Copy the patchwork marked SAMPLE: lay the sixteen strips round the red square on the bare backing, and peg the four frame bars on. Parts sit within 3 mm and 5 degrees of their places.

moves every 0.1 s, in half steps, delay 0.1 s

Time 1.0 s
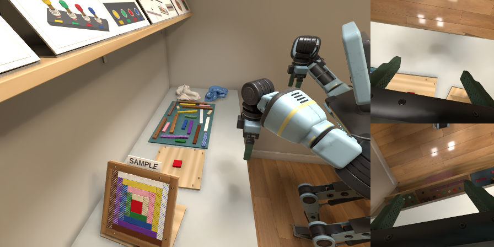C533 R633601472500600500473500404110e676577529 L552614381500600500473500404110e594578318

hold
B502499504
B509496513
B518492526
B527488538
B535485550
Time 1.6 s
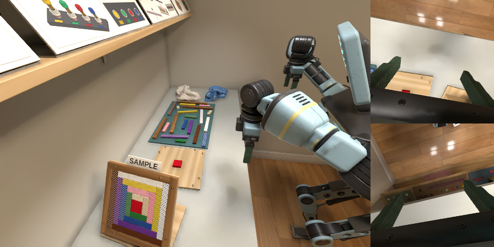C533 R625601471500600500478500402110e668577530 L549613376499600500478500402110e594578317

B541483559
B546482566
B550481572
B553480576
B553479576
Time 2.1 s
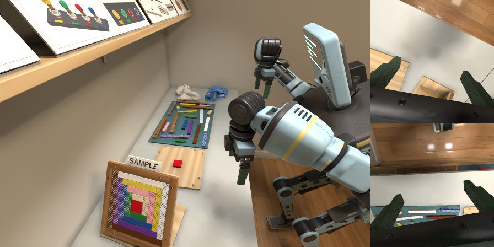C533 R587601464500600500502500400110e617577532 L536613353499600500502500400110e594578307

B552480574
B549481570
B545482565
B539484556
B532487546
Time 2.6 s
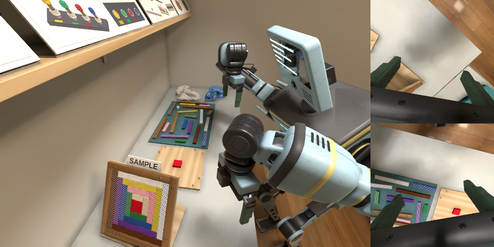C533 R547601446501600500528500404110e558577518 L527614325500600500528500404110e596578296

B523490535
B515493523
B506497510
hold
hold
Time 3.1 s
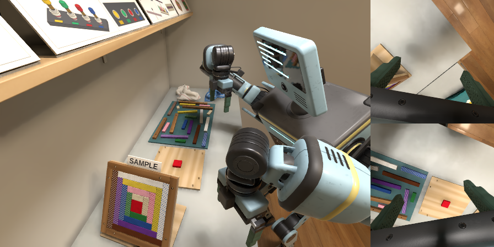C533 R535602437501600500537500407110e534577508 L526614315500600500537500407110e598578291

hold
hold
hold
hold
hold
L496498500500492502500
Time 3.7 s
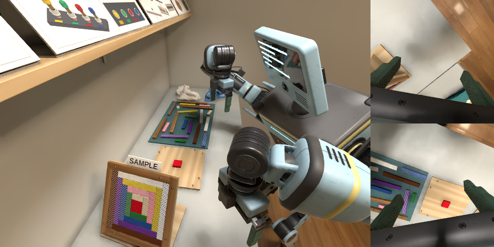C533 R536601437500600500537500407110e535577508 L527613315500600499537500407110e598578291

L492496500502480504500
L486494499504464504500
L480494499506452506500
L476496501508448508500
L474498501508446508500
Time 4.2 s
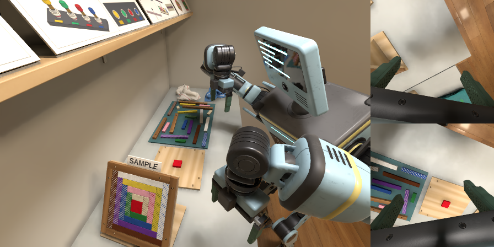C533 R536601437500600500537500407110e534577508 L524612315496600502559503419110e598577292

L474498499510444506500
L474500499510446506500e498494506
L474500499510446506500e498492506
L474498499512446507500e498496504
L476500499514446505500
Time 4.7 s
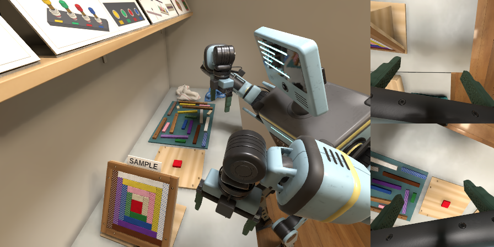C533 R535601437500600500537500407110e534577508 L517612315487599506590514459110e597577293

L474502499514446505500
L474500499514446505500
L474498501514446505500
L474498501516446503500
L474500499518446503500
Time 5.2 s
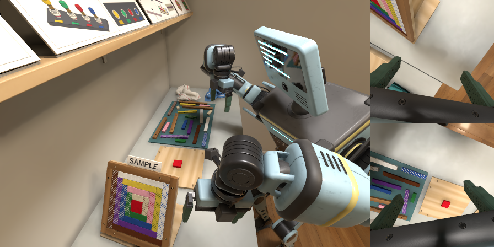C533 R536601437500600500537500407110e534577508 L510612315479597510597520511110e595577294

L474500499518448503500
L476500499520448503500e496496504
L476500499520448501500
L474498499520448501500
L474500499522448501500
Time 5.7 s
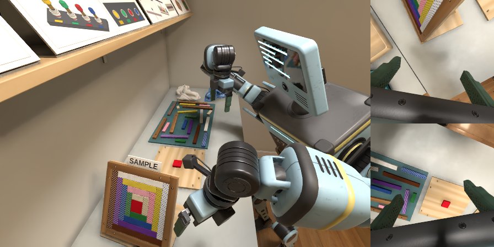C533 R536601437500600500537500407110e534577508 L503612315471594515579515559110e594577296

L474500499522448501500
L474498499524450499500
L474498501524450499500
L474500499524450499500
L474500499526450499500
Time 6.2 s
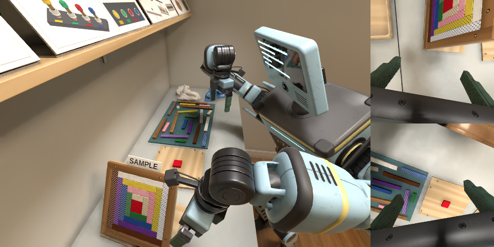C533 R536601437500600500537500407110e534577508 L496611314463591519542498591110e591578297

L474498499528450497500
L476498499528452497500e494498508
L476498499528452497500
L474498499528452497500
L474500499530454495500
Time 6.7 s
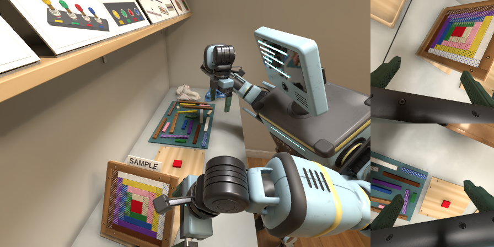C533 R535601437500600500537500407110e534577508 L489611314455586523497473596110e589579299

L474500499530454495500
L474498499532454496500
L476498499532454496500
L476498499532456496500
L474498499534456496500
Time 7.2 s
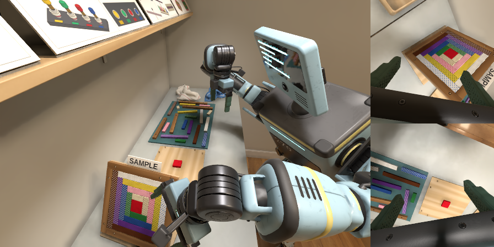C533 R536601437500600500537500407110e534577508 L482611314448581526456448574110e586581301

L476500499534458494500
L478500499532460494500
L484498499524470495500
L490498500516480497500
L494500500508490498500
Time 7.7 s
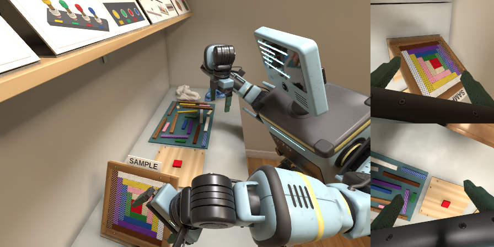C533 R535601437500600500537500407110e534577508 L476610314442576529432435533110e584583303

L498500500
hold
hold
L518502501496502494500
L542504502491502484500
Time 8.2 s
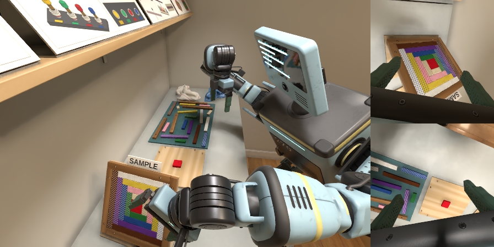C533 R535601437500600500537500407110e534577508 L476610314442576529431435530110e584583303

L578506504483506471500
L610510505478508463500
L630510504474508457500e550472468
L638508505474510455500e540494464
L632506503474510455500e530506469
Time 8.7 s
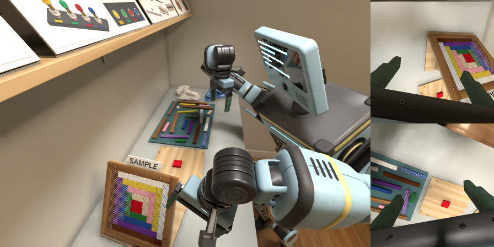C533 R536601437500600500537500407110e534577508 L502613315469594516417465544110e593575298

L622504502476510457500e521500481
L592502503482508465500e512494493
L560500503487504475500
L528502501495502486500
L510502500
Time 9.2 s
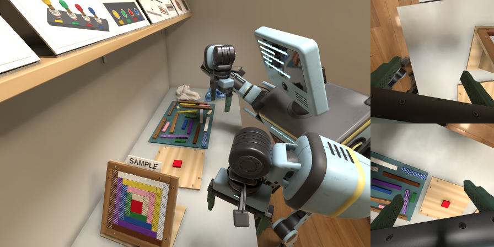C533 R536601437500600500537500407110e535577508 L526613315499600500415499552110e600574293

hold
hold
hold
R498500500500502500500
R494502502498506498500
R486506501494512496500
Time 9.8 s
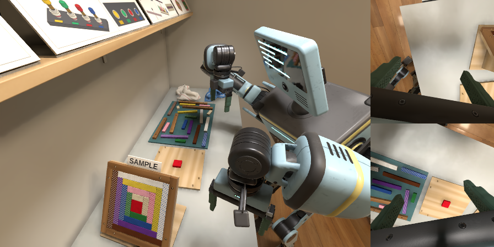C533 R535601437501600499535499406110e534577508 L527614315500600500415500552110e600574293

R478508503492518496500e493526512
R470512507490524494500e491534514
R463516510488532491500e495538520
R457518514488538491500e495544522
R451522520489544489500e499550528
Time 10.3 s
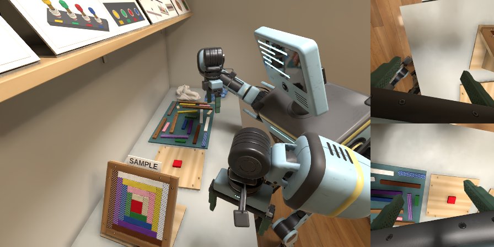C533 R528604438506599490514490401110e533584512 L527614315500600500415500552110e600574293

R445530525487550487500e503554530
R438536533489558485500e506556532
R436542543491562484500e514554537
R435546555493566482500e520552539
R435552567495572482500e526550541
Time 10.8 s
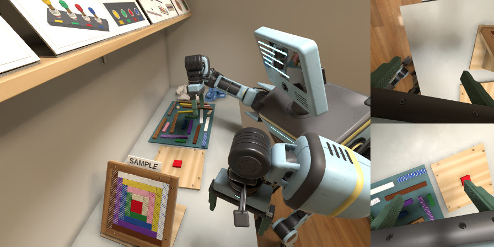C533 R512614447510597476461482410110e535598520 L527614315500600500415500552110e600574293

R436558577497574482500e532546544
R442560585501576482500e538542542 Le498502500
R449560596505576482500e542534538
R457560606509576484500e548526538
R464560612511576485500e550516539
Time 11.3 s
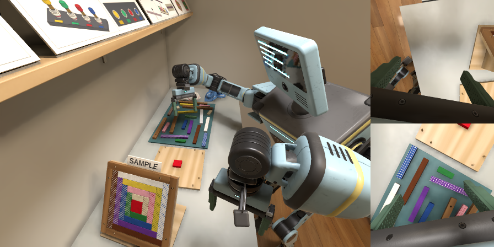C533 R496630471507595470409494458110e544610531 L527613315500600500415500552110e600574293

R474554617513574487500e550508533
R482546617517570489500
R490538616518566491500
R498532612518562491500
R503524604518556493500
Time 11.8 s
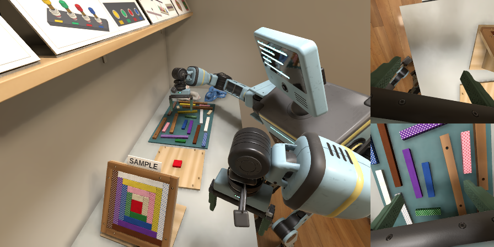C533 R490643503501598481403506524110e557612540 L527614315500600500415500552110e599574293

R505516594516550495500e535482516 Le502500500
R508510584516544497500
R510506581518540497500
R509500565514532499500
R506500546510522500500
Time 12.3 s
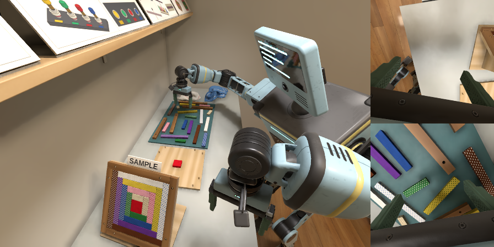C533 R492646526500600495422503562110e565608544 L527614315500600500415500552110e599574293

R505500530508514500500
R503500516504508500500
hold
hold
R500500500500500500460
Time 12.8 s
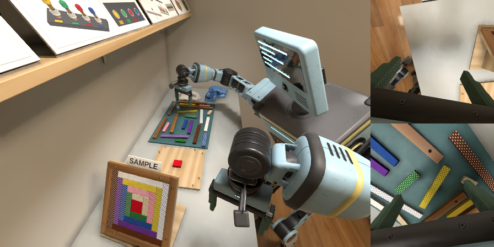C533 R493646532500600500428500570110e568607545 L527614315500600500415500552110e599574293

R498502508500508498460
R493504520500518498460
R484506535500530500460
R478508549500540500474
R473510559500546500500
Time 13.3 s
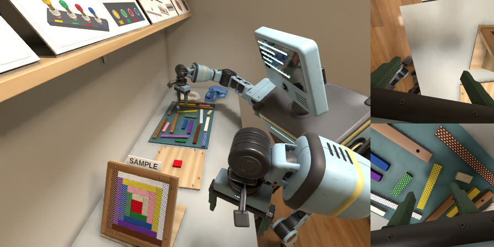C533 R491647538500600500441500581057e566608545 L527614315500600500415500552110e599574293

R471514561502548500500
R473518561502548500500
R477518555500546500500
R482514541500536500500
R489510525502522500500
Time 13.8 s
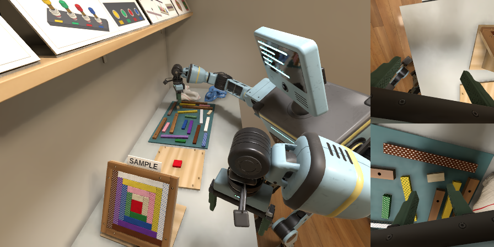C533 R484651553501600499481501598053e559613541 L527614315500600500415500552110e599574293

R493504512502510500500 L500500500
hold
R500500502
hold
R500500500
hold
R498508498
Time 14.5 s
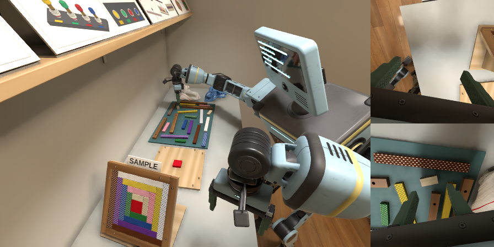C533 R483652556501600500488500599053e556614540 L527614315500600500415500552110e599574293

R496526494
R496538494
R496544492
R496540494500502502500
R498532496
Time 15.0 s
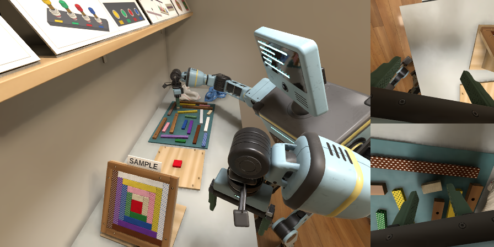C533 R482662554500600500488500599053e558614541 L527614315500600500415500552110e599574293

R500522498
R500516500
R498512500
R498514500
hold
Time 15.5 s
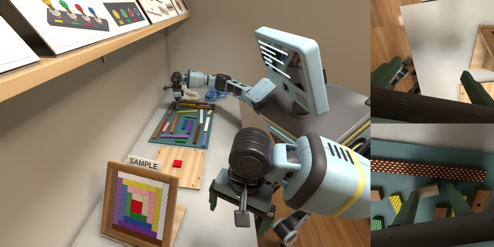C533 R482664554500600499488500599053e558614541 L527613315500600500415500552110e599574293

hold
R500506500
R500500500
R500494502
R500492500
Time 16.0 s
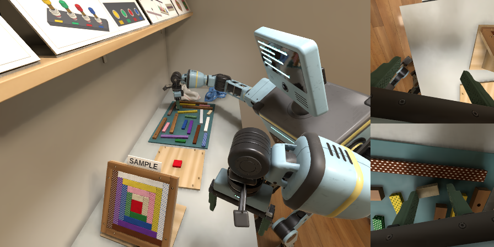C533 R482664554500600500488500599053e558614541 L527614315500600500415500552110e599574293

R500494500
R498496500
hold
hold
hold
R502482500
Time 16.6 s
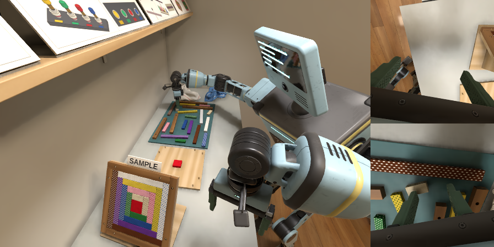C533 R482663554500600500488500599053e558614541 L527614315500600500415500552110e599574293

R502464500500498500500
R498446498500490500500
R494442492500480500479
R489456483502464500500
R483478477502452500500
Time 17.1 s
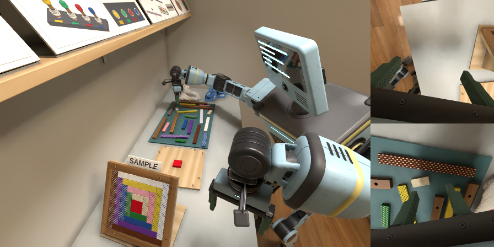C533 R481652553500600500481500598044e556615540 L527614315500600500415500552110e599574293

R479492473500444500500
R479498473500442498500
R479502471500442500500
R477502471500444500500
R477506473500444500500
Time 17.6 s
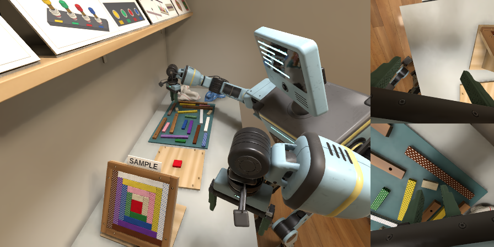C533 R476649546500600500435500576032e549617535 L527614315500600500415500552110e599574293

R477510471500442500500
R479512473500444500500
R481512475500446500500
R487510481500458500500
R493506488500474500500
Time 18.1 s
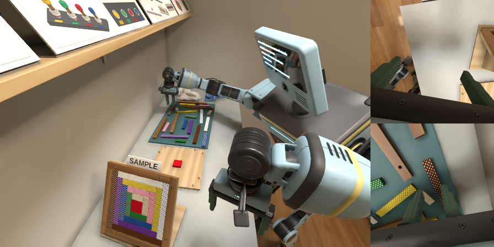C533 R470652538500600501406500533032e544619531 L527614315500600500415500552110e599574293

R496502496500488500500
hold
hold
R500514498
R498530498
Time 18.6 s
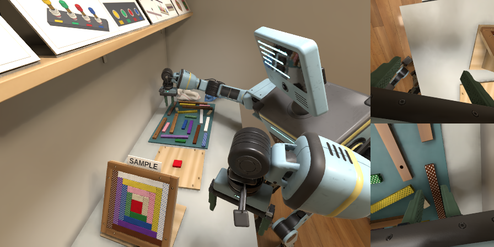C533 R469652537500600501402500521032e543619530 L527614315500600500415500552110e599574293

R496536500
R496536500
R498532500
R500526500
R500518500
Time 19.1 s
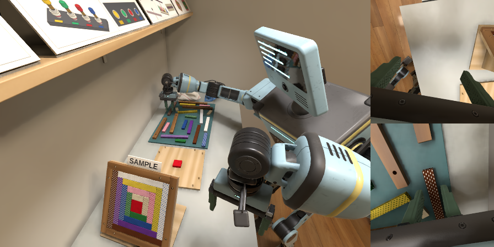C533 R468661536500600501402500521032e544622531 L527614315500600500415500552110e599574293

R500512500
R500508500
R500506500
hold
hold
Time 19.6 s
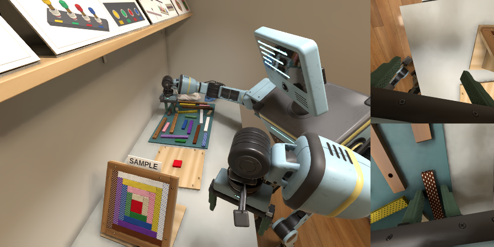C533 R469665536500600501402500521032e544622531 L527614315500600500415500552110e599574293

hold
R500500500500498500483
hold
hold
hold
hold
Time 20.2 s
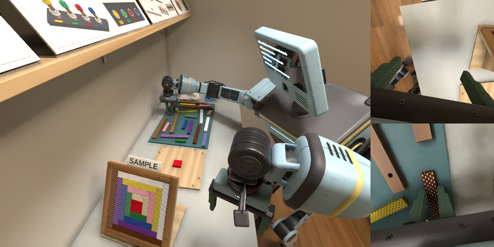C533 R469665536500600501402500520019e544622531 L527614315500600500415500552110e599574293

R500500500500500500494
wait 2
R496498502
R494496502
hold
R498500500
R498502500
hold
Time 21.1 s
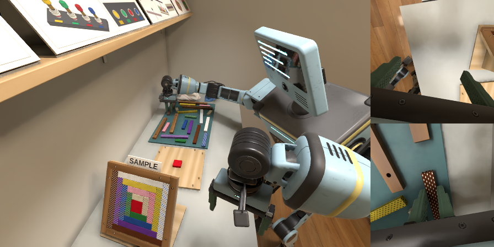C533 R468664537500600501402500520019e543622530 L527614315500600500415500552110e599574293

hold
hold
R500500500500500500510
R500500500500500500507
hold
hold
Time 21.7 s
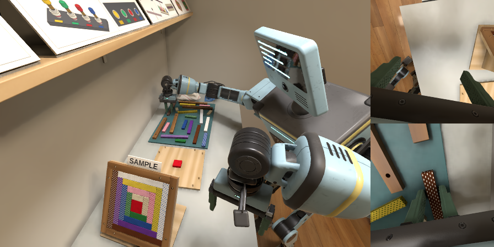C533 R467664537500600501402500520026e543623530 L527614315500600500415500552110e599574293

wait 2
R500484500
R504466504500498500510
R525450525500482502500
R548446550500466502500
R559460563500458500500
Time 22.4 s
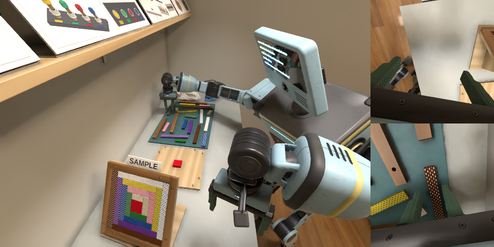C533 R469658539500600501401500515036e545620532 L527614315500600500415500552110e599574293

R555480557500458500500
R532494534500474500500
hold
hold
R500500500
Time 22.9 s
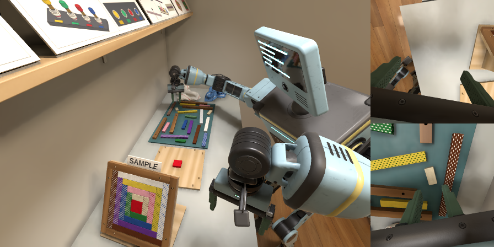C533 R480652550499600501401499488036e555615539 L527613315500600500415500552110e599574293

R500502500500500500494
R500514496
R501528488500498498500
R501536486
R501538486500498500500
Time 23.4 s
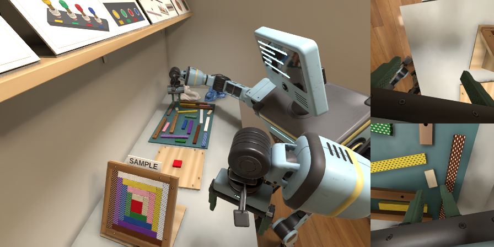C533 R480655549500600501401500487030e556615540 L527614315500600500415500552110e599574293

R500532490
R500526494
R500518498
R500512500
R500508502
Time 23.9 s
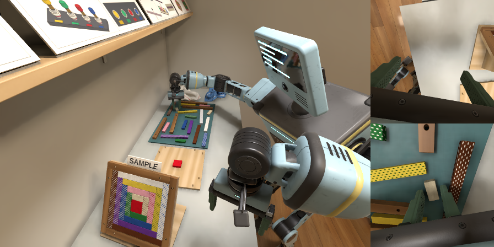C533 R480664547500600501401500486030e557615540 L527614315500600500415500552110e599574293

hold
R500502500
hold
hold
R500500500500498500485
hold
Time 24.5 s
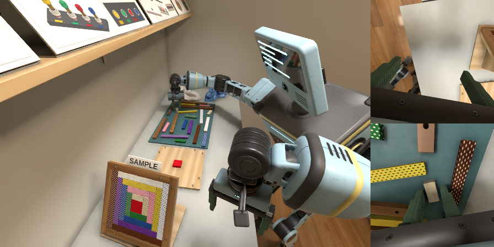C533 R480665547500600501401500486030e557615541 L527614315500600500415500552110e599574293

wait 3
R500500500500500500494
hold
hold
R500480500
R500458498
R500438490502502500500
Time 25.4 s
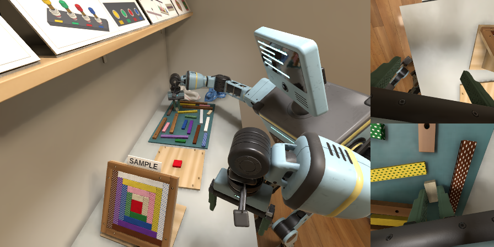C533 R480663547500600501401500485019e557615540 L527614315500600500415500552110e599574293

R501432476
R499450446500504498500
R496474416500508498500
R495490394500510500500
R498496384500508500500
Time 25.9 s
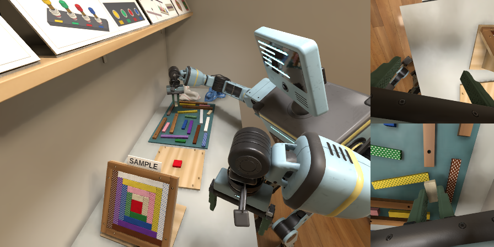C533 R480649533500600502400500490019e553616538 L527614315500600500415500552110e599574293

R498500380498508500500e471514481
R496500380498510500500e461516472
R496500380498510500500e454520464
R496502380500508500500e452514460
R496502382500508500500e452502458
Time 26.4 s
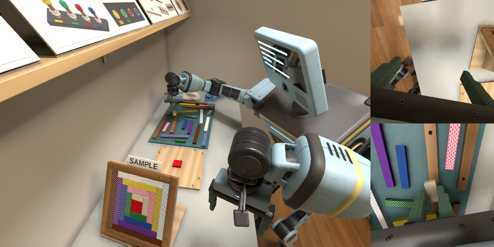C533 R479649503500600501400500498019e545620532 L527613315500600500415500552110e599574293

R494500380498510500500e452486456
R494500380498510500500e452482452
R496500380500508500500e453482446
R496500378500508500500e453480440
R496500380498508500500e451478432
